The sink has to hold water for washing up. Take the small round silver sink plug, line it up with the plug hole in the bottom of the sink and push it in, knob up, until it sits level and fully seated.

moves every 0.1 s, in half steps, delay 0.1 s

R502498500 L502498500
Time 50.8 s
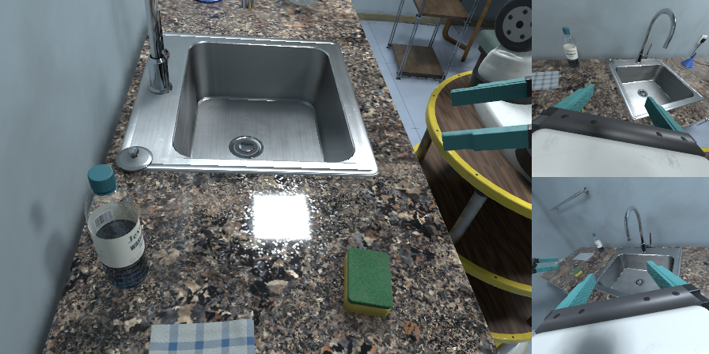C545 R583569507426533441440508580110e673500484 L575589373418547533539504592110e677500400

L496500502
L485504506500498498495
L463510510500494496500
L441514514499492494494
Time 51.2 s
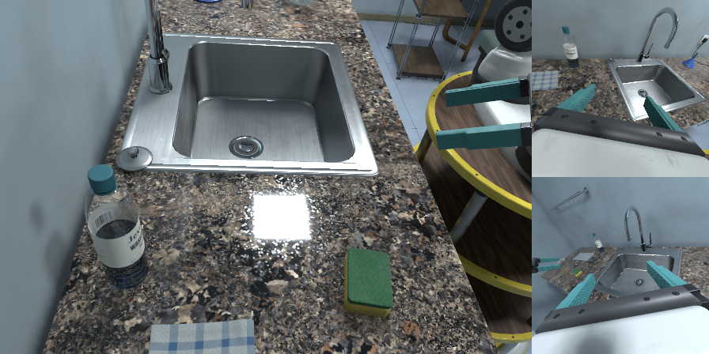C545 R583569506426533441440508580110e673500483 L572590374418548532538503592105e676500400

R502500500 L424518520499490492500
L412522523499488490495
L408524524499488490500
L406524524499486490495
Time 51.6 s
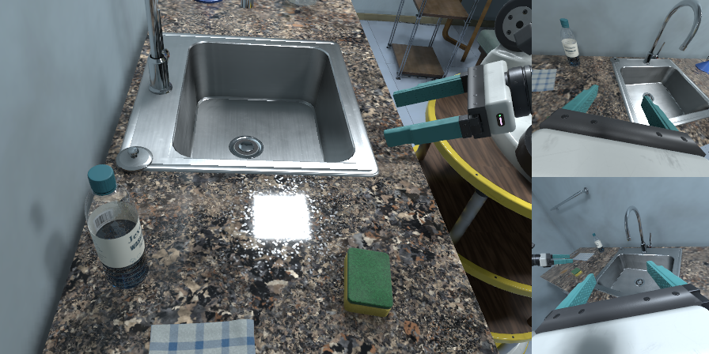C545 R583569506426533441440508580110e673500483 L554595379420554526532501595094e669500394

L406522524499486490500
L408522524499486490495
L408522524499486490500
L406522524497488490495
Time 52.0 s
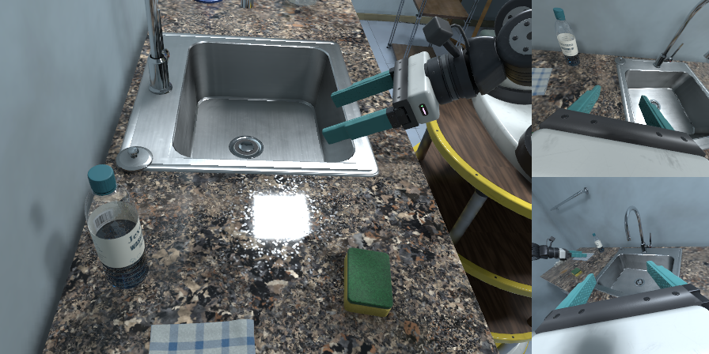C545 R583569506426533441440508580110e673500483 L533600384422560518522499598084e655502386

L418518521497490492500
L437514517499490494500
L449510513499492494500
L453508511499492494495e452516499
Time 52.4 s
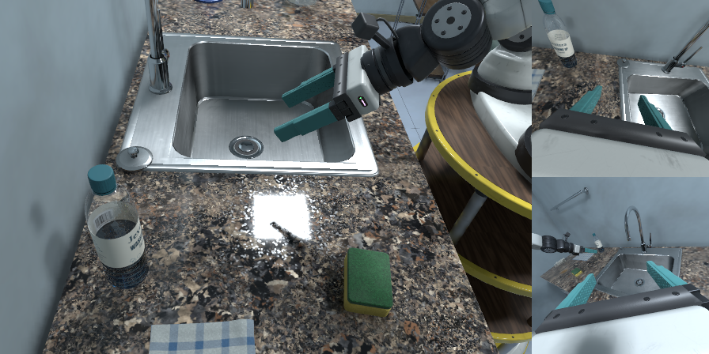C545 R583569506426533441440508580110e673500483 L517605388425565512515499599079e639506381

L455508509500494496500e451510527
L459506510500496496500e451506549
L461504510499496494500e455506553
L463504508499494494500e457510547
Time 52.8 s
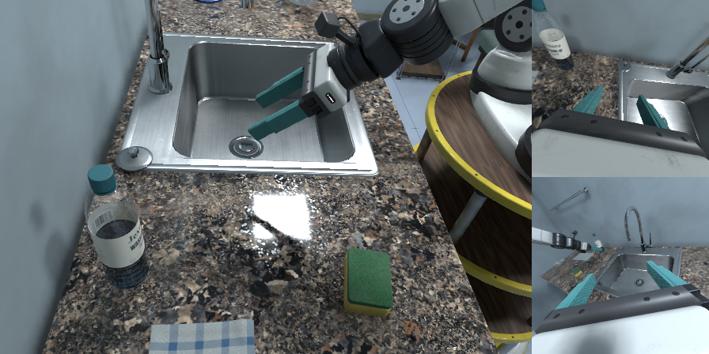C545 R583569506426533441440508580110e673500483 L505608391427568508511499599074e626509389

L459508510499494494494e453514547
L439516515499490492500e433526571
L418522523499488490495e414542600
L408524526499488490500e407558608
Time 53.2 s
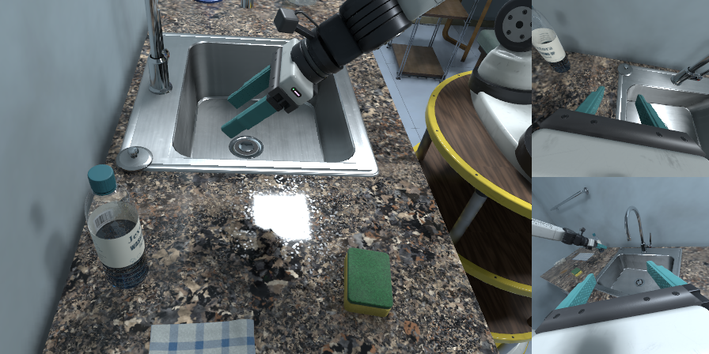C545 R583569506426533441440508580110e673500483 L492611394431573503504499600063e612515404

L408526524499488492500
L412534520499490494500
L415542515
L421548510500498500500
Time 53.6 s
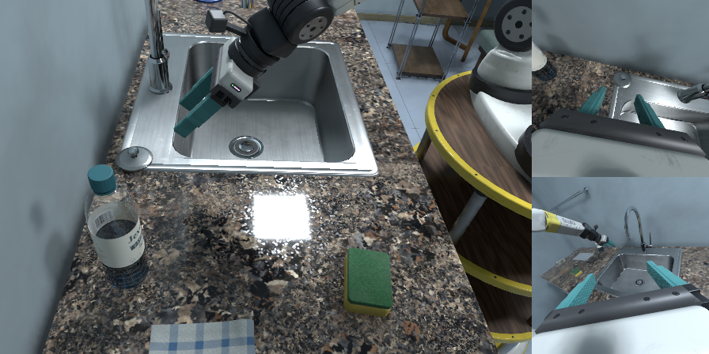C545 R583569507426533441440509580110e673500483 L471619399436576499498500600063e594531420

L432552505
L448548502
L462540498
L475528495
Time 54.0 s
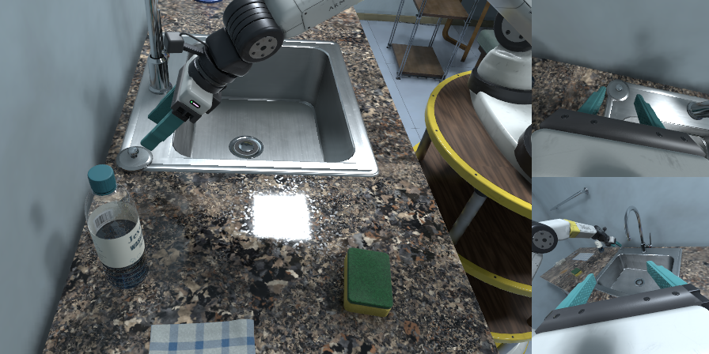C545 R583569507426533441440509580110e673500483 L460628400436577498497500600063e585543422

L488516497
L496506496
hold
hold
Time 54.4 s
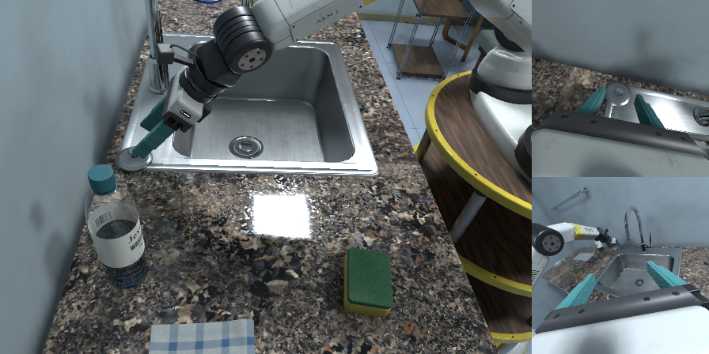C545 R583569507426533441440509580110e673500483 L457632400435576498497500600063e581548420

hold
hold
hold
L504496500
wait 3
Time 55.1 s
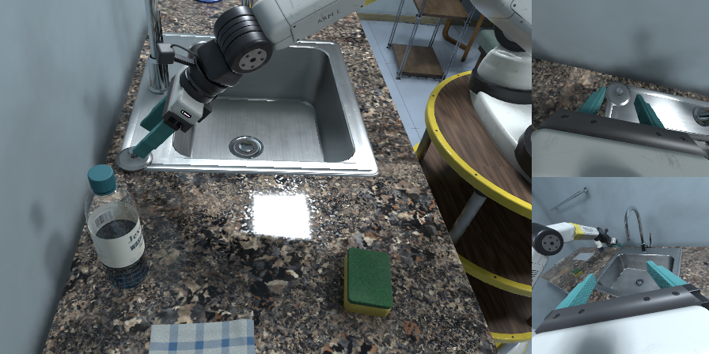C545 R583569507426533441440509580110e673500483 L457631400435576498497500600063e581548420

L498504498500500500495
L492512497500500500488
L484520498
L480524498500498500484
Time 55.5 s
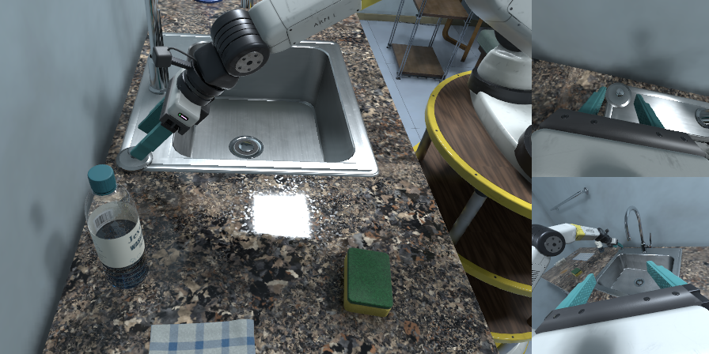C545 R583569507426533441440509580110e673500483 L454634400435576498497500600051e579552420

L481522496
L486518498
L490510497
L494504499
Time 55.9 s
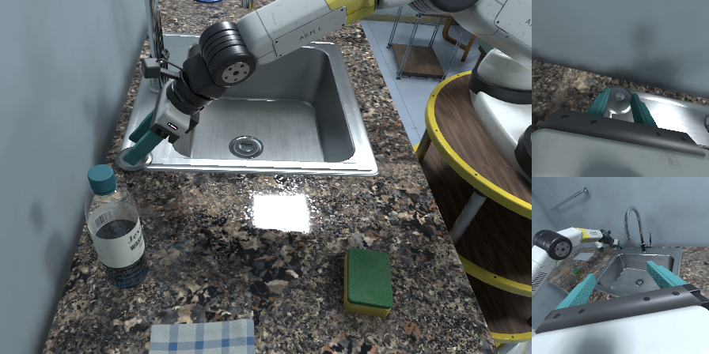C545 R583569507426533441440509580110e673500483 L451638399436577498496500600046e576558420

L500502498
L502500500500500502497
hold
hold
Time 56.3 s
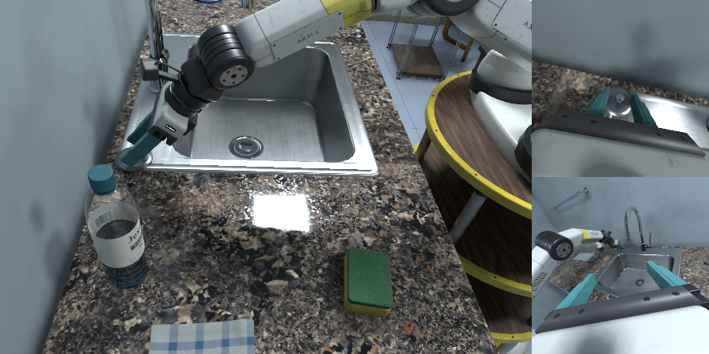C545 R583569507426533441440509580110e673500483 L450639399435576498496500600046e576558420

L504498500500500500497
hold
L502498498
hold
hold
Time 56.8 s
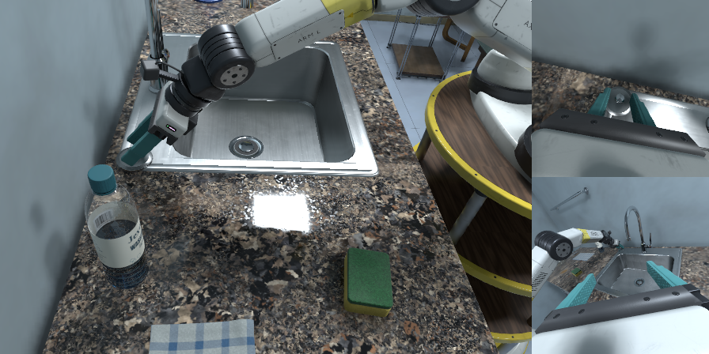C545 R583569507426533441440509580110e673500483 L450639399435576498496500600043e576558420

hold
L502498500500500500460
L502498500500500500460
L504498500500500500460
hold
L502498500
L502498500500500500476
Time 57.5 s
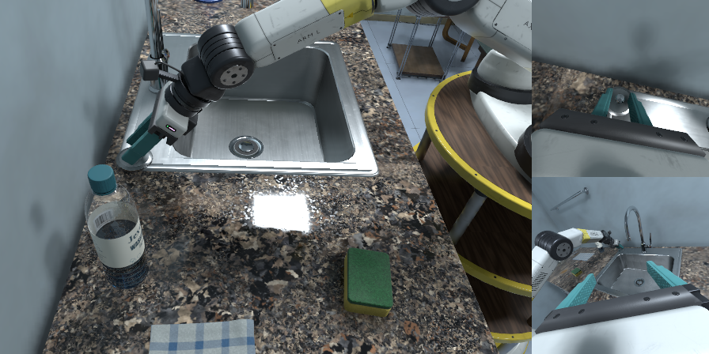C545 R583569507426533441440509580110e673500483 L450639399435576498496500600020e576558420

hold
hold
L504492500
L504482500
L512464503
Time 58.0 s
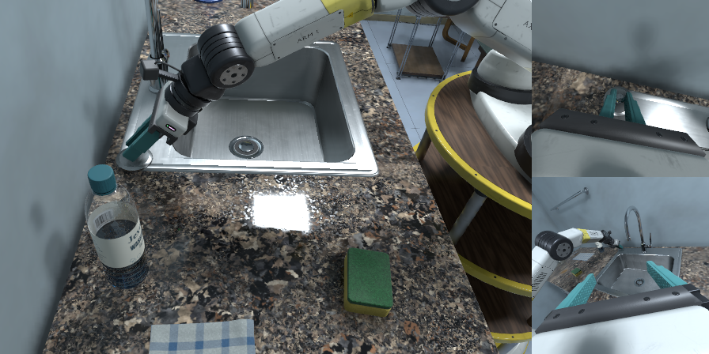C545 R583569507426533441440509580110e673500483 L450638399435576498496500600019e576557420

L523444510500502500500
L541444528500508500500
L559468548500518500500
L571494563500526500500
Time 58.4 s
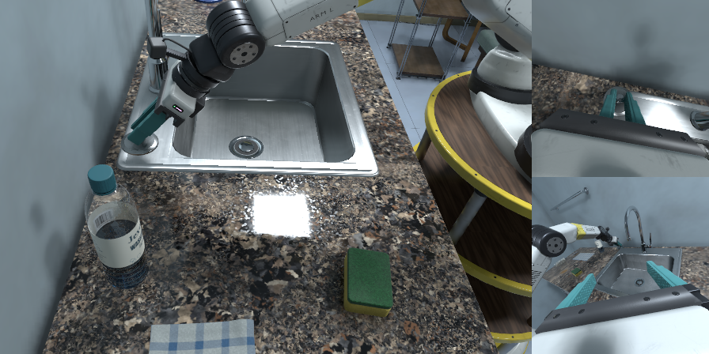C545 R583569507426533441440509580110e673500483 L457628404435576501501500600019e584544421

L575510566500532498500
L574518569500534498500
L574524569502534498500
L573534567502534498500
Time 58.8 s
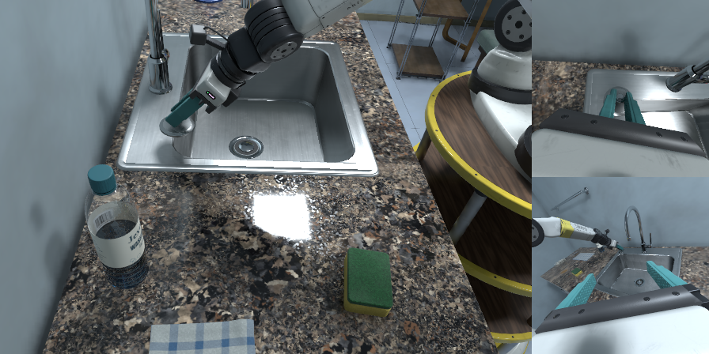C545 R583569507426533441440509580110e673500483 L473631419437576515524501597019e592532413

L569542563500532500500
L564552557502524500500
L558562552
L553574545
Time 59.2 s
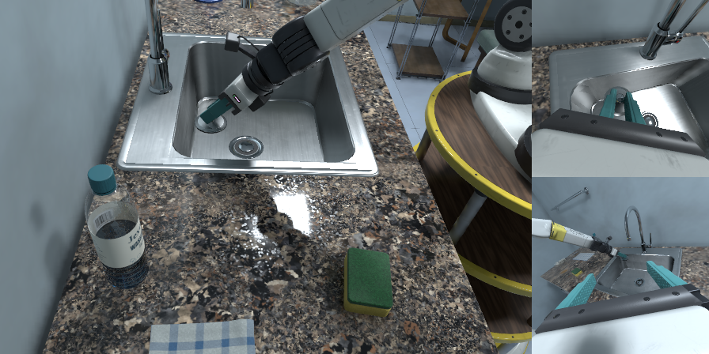C545 R583569507426533441440509580110e673500483 L487641433441576528543500590019e592532400

L546582537500500500500
L540578532e461570422
L535574530e464572446
L529564527e468566461
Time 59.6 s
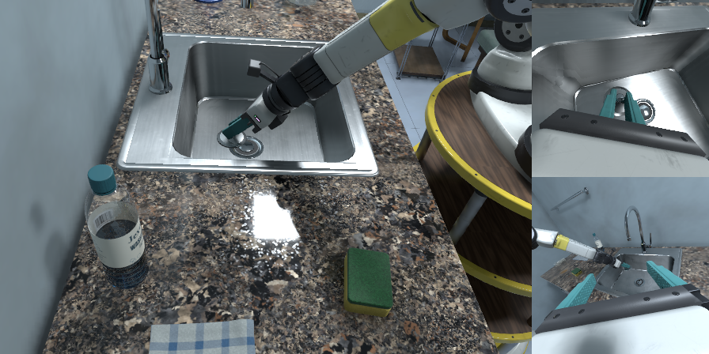C545 R583569506426533441440509580110e673500483 L495657440442577527543501590019e586542386

L522552520
L518538514
L513524509
L509512505
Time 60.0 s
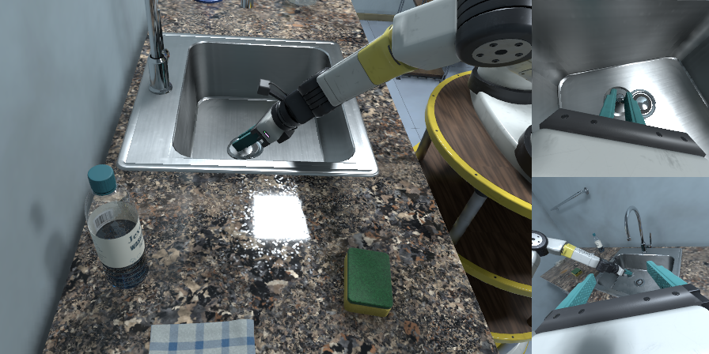C545 R583569507426533441440509580110e673500483 L500669444442576528543500590019e581554380

hold
L502500500
hold
hold
L503500510
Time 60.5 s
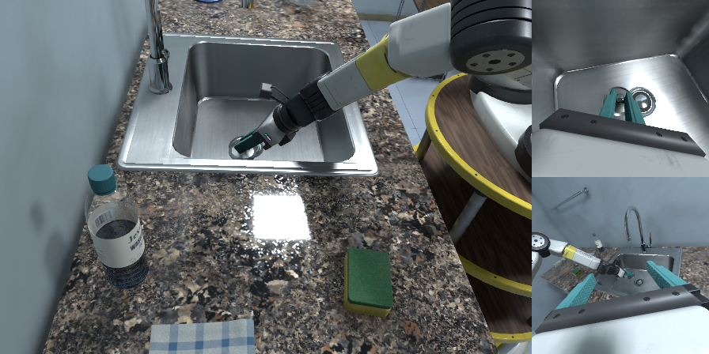C545 R583569507426533441440509580110e673500483 L501671445442576528543500590019e580556379

L505504526
L507510546
L508514559
L511516561
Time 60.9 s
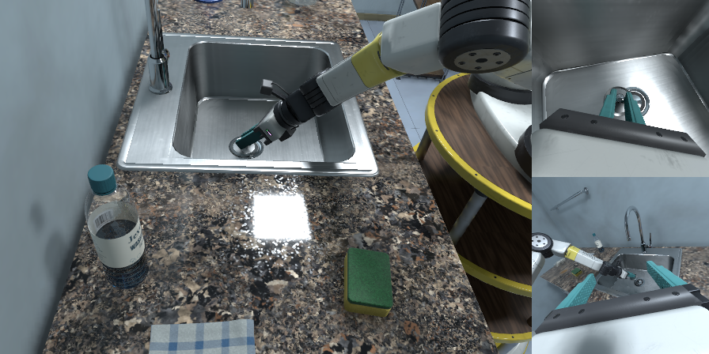C545 R583569507426533441440509580110e673500483 L502673453442576528543500590019e578557382

L510516555
L506524540
L504532520
L503528506
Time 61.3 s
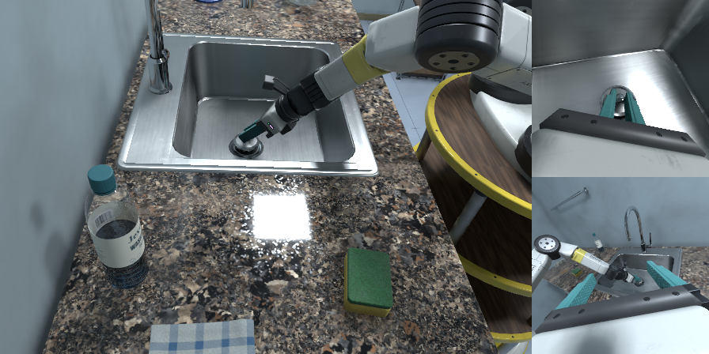C545 R583569507426533441440509580110e673500483 L503679463442576528543500590019e574565390

L502520500
L502516498
L502512500
L502510500
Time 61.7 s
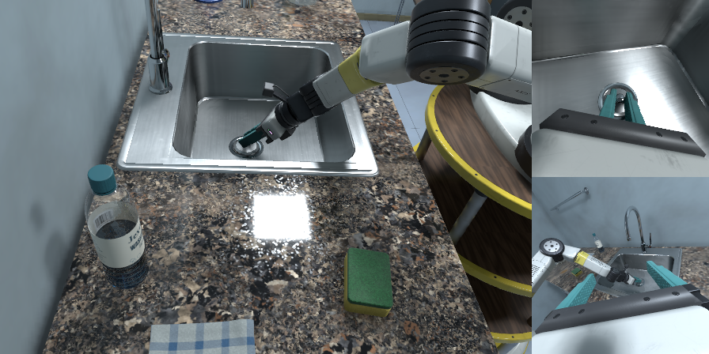C545 R583569507426533441440509580110e673500483 L503682463441576528543500590019e573568390

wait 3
L502506500
L502500500500500498525
hold
hold
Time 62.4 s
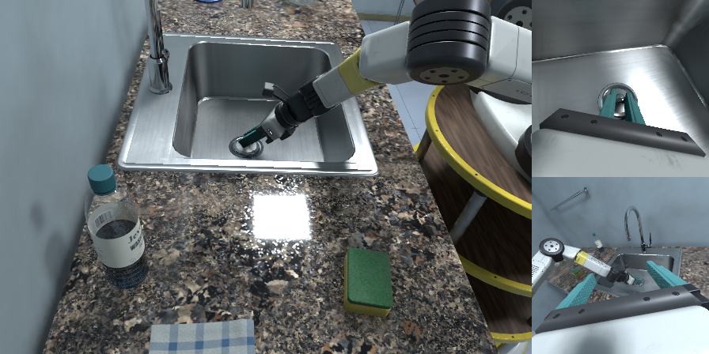C545 R583569507426533441440509580110e673500483 L503682463442576528543500590019e573568390

hold
hold
L502496498
L504494498
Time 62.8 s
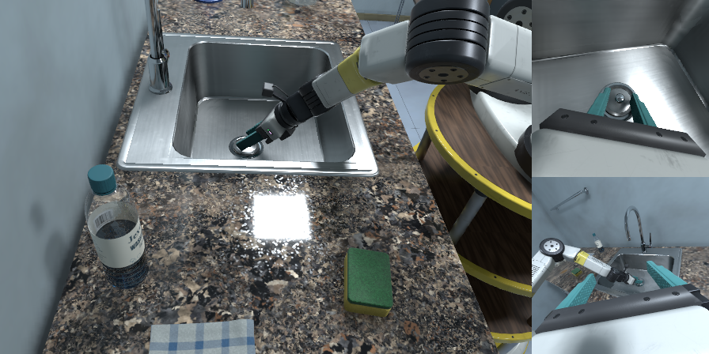C545 R583569507426533441440509580110e673500483 L503682463442576528543500590044e573568390

L508486497
L513472495500500500510
L527450487
L538428480500500500518
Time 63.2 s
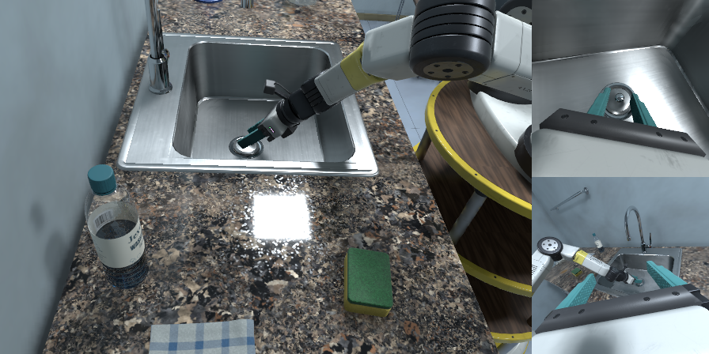C545 R583569507426533441440509580110e673500483 L504679463442576528543500590044e574565389

L548416477
L554412474500500500524
L559412472
L561412471500500500507
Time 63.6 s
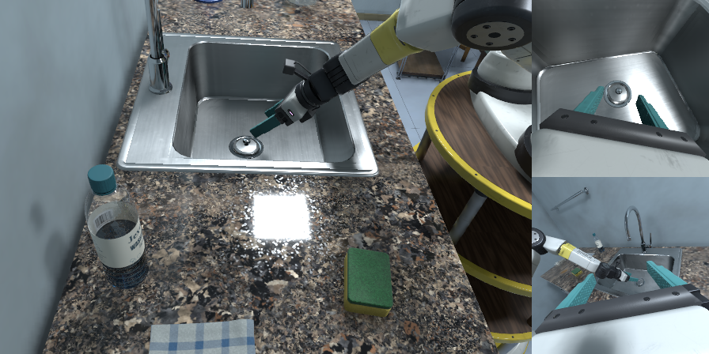C545 R583569507426533441440509580110e673500483 L515660457441576528543500590071e587543383

L559416472
L554422474500500500505
L546434479
L536448482500500498500
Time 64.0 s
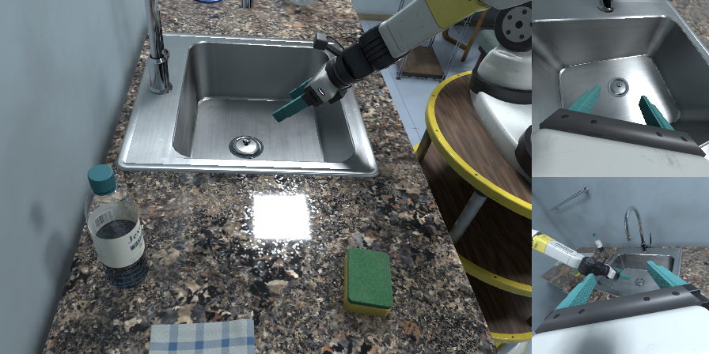C545 R583569507426533441440509580110e673500483 L527642452441576528543500590083e603526381

L525466489
L515480492
L508490495
hold
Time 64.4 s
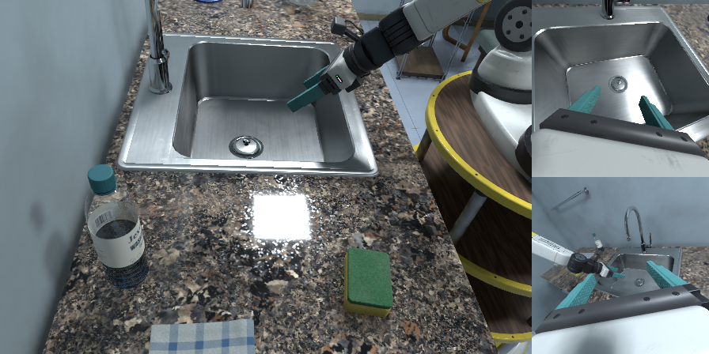C545 R583569507426533441440509580110e673500483 L532636449442576528543500590083e609521382

L502498500
hold
hold
hold
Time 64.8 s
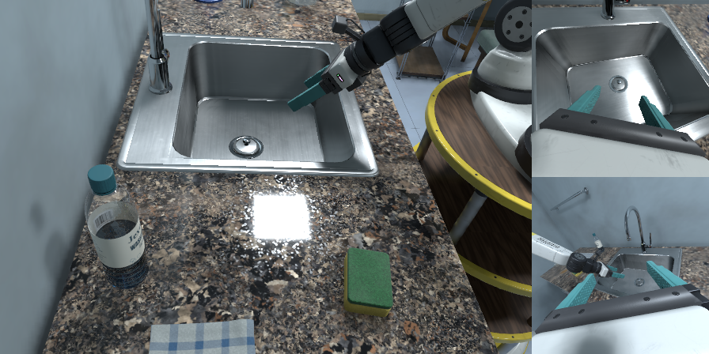C545 R583569507426533441440509580110e673500483 L532635449442576528543500590083e610520382

hold
hold
hold
hold
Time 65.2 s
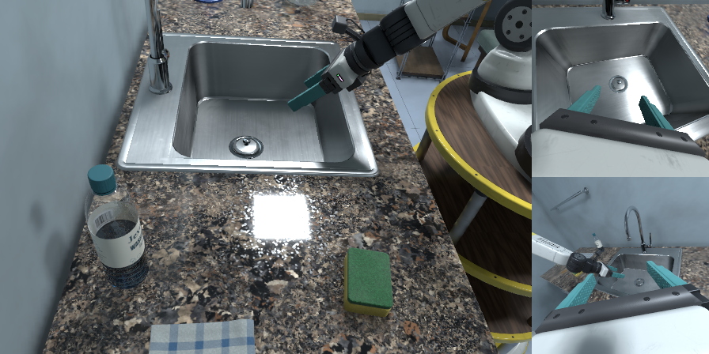C545 R583569507426533441440509580110e673500483 L532635449442576528543500590083e610520382

hold
hold
hold
hold
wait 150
done
